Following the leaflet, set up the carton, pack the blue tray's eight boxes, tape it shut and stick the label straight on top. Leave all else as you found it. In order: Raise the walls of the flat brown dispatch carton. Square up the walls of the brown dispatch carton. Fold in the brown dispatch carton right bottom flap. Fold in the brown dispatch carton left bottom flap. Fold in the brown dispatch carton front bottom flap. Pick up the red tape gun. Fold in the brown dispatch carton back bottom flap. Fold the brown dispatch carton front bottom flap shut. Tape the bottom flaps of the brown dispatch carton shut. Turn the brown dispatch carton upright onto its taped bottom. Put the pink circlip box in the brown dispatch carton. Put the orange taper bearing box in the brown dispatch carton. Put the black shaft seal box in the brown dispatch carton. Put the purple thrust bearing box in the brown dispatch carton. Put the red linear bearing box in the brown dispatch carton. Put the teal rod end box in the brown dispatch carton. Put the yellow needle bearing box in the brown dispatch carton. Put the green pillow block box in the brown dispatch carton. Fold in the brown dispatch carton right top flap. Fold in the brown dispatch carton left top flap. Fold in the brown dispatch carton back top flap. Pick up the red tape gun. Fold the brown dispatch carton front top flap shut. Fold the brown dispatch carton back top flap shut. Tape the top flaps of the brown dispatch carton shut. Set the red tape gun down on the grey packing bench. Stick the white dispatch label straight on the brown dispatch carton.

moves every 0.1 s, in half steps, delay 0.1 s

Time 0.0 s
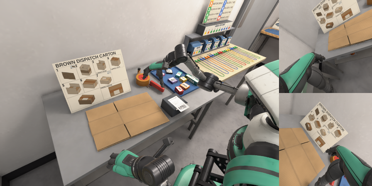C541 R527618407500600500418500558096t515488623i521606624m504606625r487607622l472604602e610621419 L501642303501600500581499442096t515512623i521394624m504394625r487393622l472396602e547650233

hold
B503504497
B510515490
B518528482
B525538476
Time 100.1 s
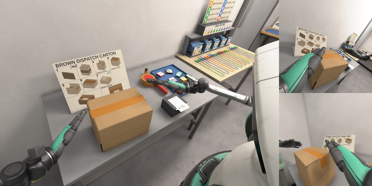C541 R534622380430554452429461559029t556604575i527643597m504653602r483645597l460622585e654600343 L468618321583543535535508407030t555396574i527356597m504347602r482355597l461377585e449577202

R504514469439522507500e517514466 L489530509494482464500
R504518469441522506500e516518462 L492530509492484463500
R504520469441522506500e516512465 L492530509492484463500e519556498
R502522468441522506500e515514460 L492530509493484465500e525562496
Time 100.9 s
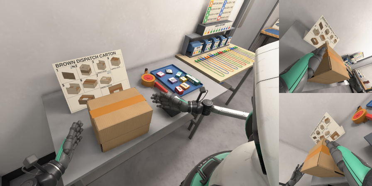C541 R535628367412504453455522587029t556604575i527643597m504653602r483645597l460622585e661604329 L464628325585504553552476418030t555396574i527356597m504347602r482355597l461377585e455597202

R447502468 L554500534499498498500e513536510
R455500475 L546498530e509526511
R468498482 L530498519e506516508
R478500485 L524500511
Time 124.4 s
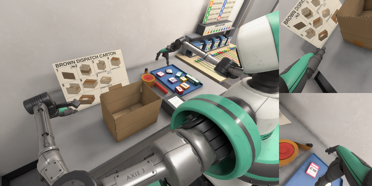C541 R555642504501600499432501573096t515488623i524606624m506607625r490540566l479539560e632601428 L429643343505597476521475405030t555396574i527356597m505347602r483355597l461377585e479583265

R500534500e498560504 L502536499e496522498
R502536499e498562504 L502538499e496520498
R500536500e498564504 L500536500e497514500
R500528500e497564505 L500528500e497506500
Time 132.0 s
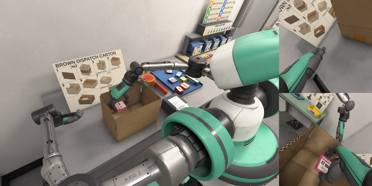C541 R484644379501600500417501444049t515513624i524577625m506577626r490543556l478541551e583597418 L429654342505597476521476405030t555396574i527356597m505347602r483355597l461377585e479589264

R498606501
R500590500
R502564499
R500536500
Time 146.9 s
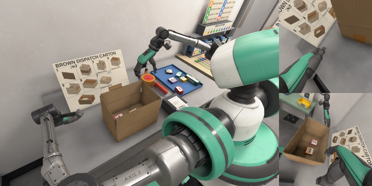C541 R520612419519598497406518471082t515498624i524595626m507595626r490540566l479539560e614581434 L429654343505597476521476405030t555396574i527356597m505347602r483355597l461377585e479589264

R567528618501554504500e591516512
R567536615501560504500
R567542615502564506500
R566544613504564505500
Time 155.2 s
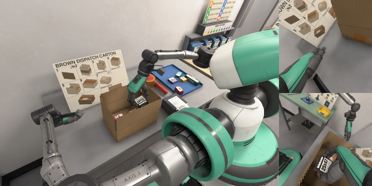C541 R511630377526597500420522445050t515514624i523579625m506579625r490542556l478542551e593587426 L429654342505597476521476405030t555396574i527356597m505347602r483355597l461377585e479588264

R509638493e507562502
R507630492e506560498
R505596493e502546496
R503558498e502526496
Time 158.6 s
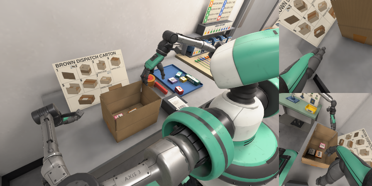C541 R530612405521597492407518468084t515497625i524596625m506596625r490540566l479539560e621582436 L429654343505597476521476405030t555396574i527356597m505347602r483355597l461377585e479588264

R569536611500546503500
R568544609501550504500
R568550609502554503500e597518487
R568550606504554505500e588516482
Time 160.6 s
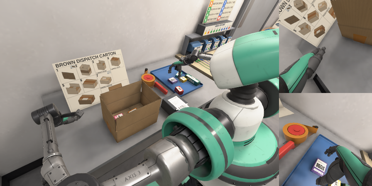C541 R579655484492599487444507583084t515497625i524596625m506596625r490540566l479539560e670596427 L429654343505597476521476405030t555396574i527356597m505347602r483355597l461377585e479588264

R501560502500502500500
R501566502
R500548500
R500530500e498498501
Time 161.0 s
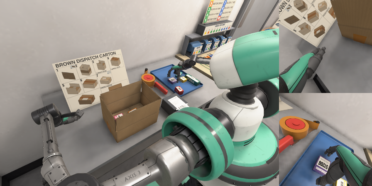C541 R579665484492599487445507583084t515497625i524596625m506596625r490540566l479539560e669599428 L429654343505597476521476405030t555396574i527356597m505347602r483355597l461377585e479588264

R502516499e498496501
hold
R500504500500500500500m500501500
hold
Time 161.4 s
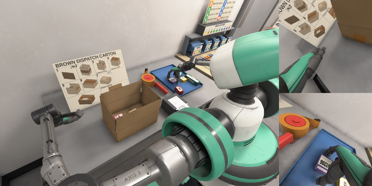C541 R579668484492599487445506583084t515497625i524596625m506596625r490540566l479539560e668599428 L429653342505597476521476405030t555396574i527356597m505347602r483355597l461377585e479588264

Rt500502500i500496500m500498500
R502502499t500504500i500494500m500495500
Rt500504500i500494500m500495500
Rt500504500i500494500m500494500
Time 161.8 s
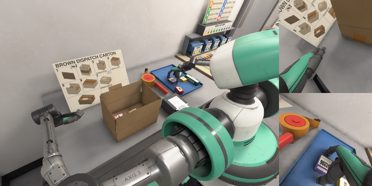C541 R579668484492599488445506583077t515500625i524591625m506593625r490540566l479539560e668599428 L429654343505597476521476405030t555396574i527356597m505347602r483355597l461377585e479588264

Rt500504500i500494500m500495501
Rt500504500i500494500m500495501
Rt500504499i500495500m500495500
Rt500504500i500495500m500495500
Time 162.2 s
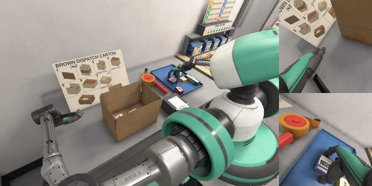C541 R579668484492599488445506583066t515505625i524584625m506588625r490540566l479539560e668599428 L429654342505597476521476405030t555396574i527356597m505347602r483355597l461377585e479588264

Rt500504500i500495500m500495500
Rt500505500i500499500m500495500
Rt500505500i500501500m500495500
Rt500499500m500495500
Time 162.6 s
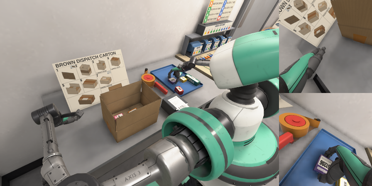C541 R579668484492599487445506583057t515509624i524581625m506583625r490540566l479539560e668599428 L429654343505597476521476405030t555396574i527356597m505347602r483355597l461377585e479588264

R500498500t500499500m500496500
R500488500t500505500i500498500m500499500
R500474500t501514499i500494500m500496499r500500498l500500498
R498454501t501522497i499490499m500492498r500500497
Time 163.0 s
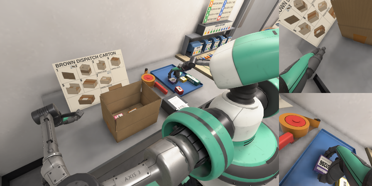C541 R579667484492599487445507583056t515510624i524581625m506581625r490540566l479539560e668599428 L429654343505597476521476405030t555396574i527356597m505347602r483355597l461377585e479588264

R498442501i499490499m500490498r500500497l501500497
R500458500t501521497i499488499m500488498r500500497
R500482500r500500497l501501498
Rr500500497l500500498
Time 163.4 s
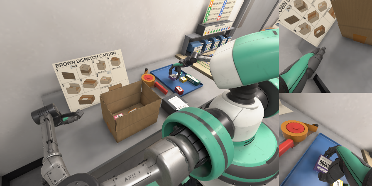C541 R579659484492599487445506583053t515513624i524580625m507580625r490540562l479540556e670597427 L429654342505597476521476405030t555396574i527356597m505347602r483355597l461377585e479588264

Rr500500497l500500498
R498490497500498500500
R487448480500490500500r500501497l500501498
R471404459500482500500
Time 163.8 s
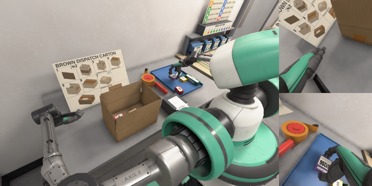C541 R578657484492599487444507583053t515512624i524580626m507580625r490540559l479540554e670597428 L429654343505597476521476405030t555396574i527356597m505347602r483355597l461377585e479588264

R451398432499468498500
R437416410498454497500r500501499l500501498
R427432397498448497500e468480518
R423440395498446497500e458478521
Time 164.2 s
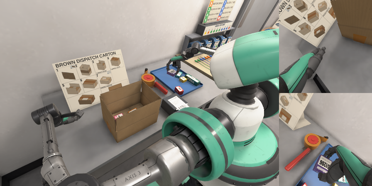C541 R566636466498599485422508562053t515512624i524580626m507580625r490541557l478542551e666592429 L429654343505597476521476405030t555396574i527356597m505347602r483355597l461377585e479588264

R423442393498444497500r499501499e447482524
R423442390499444498500e437484524
R425444391499444498500e427486524
R423442393496446498500e418480522
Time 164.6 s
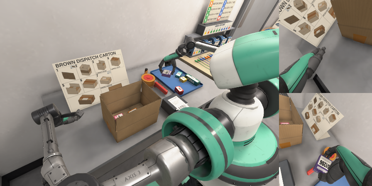C541 R552626446505599485406510532053t515512624i524580626m507580625r490542556l478542551e658590433 L429654343505597476521476405030t555396574i527356597m505347602r483355597l461377585e479589264

R423446393496446498500e410478518
R422446391499448498500e405476511
R422456388499452498500e397478505
R421466387499458498500e394482497
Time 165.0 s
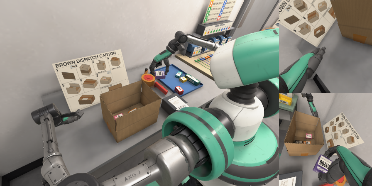C541 R536615424512598487401512494053t515512624i524580626m507580625r490542556l478542551e639585437 L429654343504597476521476405030t555396574i527356597m505347602r483355597l461377585e479588264

R421480387499464498500e392484489
R420490385500470500500e393488480
R415496389500472500500e390490470
R413500393500474500500e387492459
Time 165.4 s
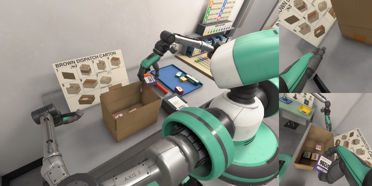C541 R520612400517598491406513468053t515512624i524580626m507580625r490542556l478542551e616581435 L429654343504597476521476405030t555396574i527356597m505347602r483355597l461377585e479588264

R413500393500474500500e391494449
R418502389500476500500e395494438
R425520391500476500500e404500433
R435548401501478502500e421496435
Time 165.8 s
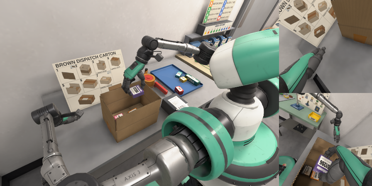C541 R502612377520598494414514451053t515512624i524580626m507580625r490542556l478542551e592580424 L429654343504597476521476405030t555396574i527356597m505347602r483355597l461377585e479588264

R457590439500486503500e456510463
R483620478500496503500e488534494
R502642499e501558512
R509642498e504576512
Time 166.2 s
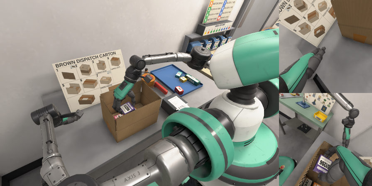C541 R495632366520598496419515444053t515512624i524580626m507580625r490542556l478542551e581582415 L429654342505597476521476405030t555396574i527356597m505347602r483355597l461377585e479588264

R509642495e505594506
R507634492t503521497m499489497r500501500e505600496
R503600495e504582492
R503558498e505548493
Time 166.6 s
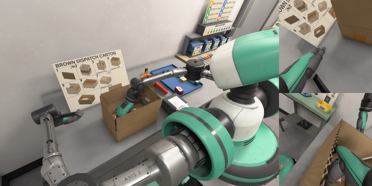C541 R496661365520598495418514444053t516512624i524580626m506580625r490543556l478542551e582600416 L429654343505597476521476405030t555396574i527356597m505347602r483355597l461377585e479588264

R501526502
R501512502
Rt500521497
R501506502
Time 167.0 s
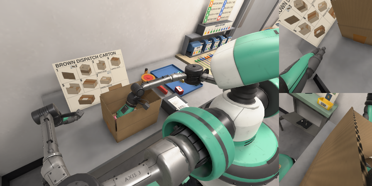C541 R496666364519598495418513444053t517512624i524579625m506579625r490543556l478542551e582607415 L429653342504597476521476405030t555396574i527356597m505347602r483355597l461377585e479588264

hold
hold
R500498500500500500500
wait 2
R500500500t500522497
R500498500500500500500
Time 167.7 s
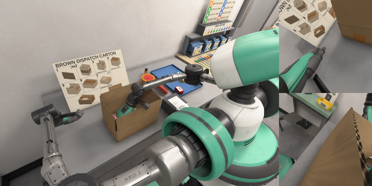C541 R496666364519598495418513444053t516511624i524579625m506579625r490543556l478542551e583607415 L429654343505597476521476405030t555396574i527356597m505347602r483355597l461377585e479588264

hold
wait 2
Rt500521497m500491498
R500500500t500510499i500495499m500496499
Rt501500500i500501500m500499500
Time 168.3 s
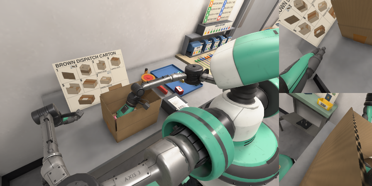C541 R496666364519598495418512444053t515512624i524579625m506579625r490543556l478542551e583607415 L429654343505597476521476405030t555396574i527356597m505347602r483355597l461377585e479588264

Rt500499500m500501500
Rt500499500i500502500m500502500
Rt500499500i500502500m500502500
Rt500497500i500503500m500503500
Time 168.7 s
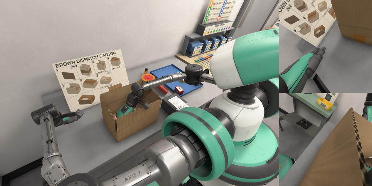C541 R496666364518598495418512444057t515509624i524581625m506581625r490543556l478542551e582607415 L429654343505597476521476405030t555396574i527356597m505347602r483355597l461377585e479588264

Rt500492500i500509500m500508500r500500503l500499501
Rt500493500i500509500m500509500r500499504l501498505
Rt500496500r500496505l500499504
Rr500498505l500499503
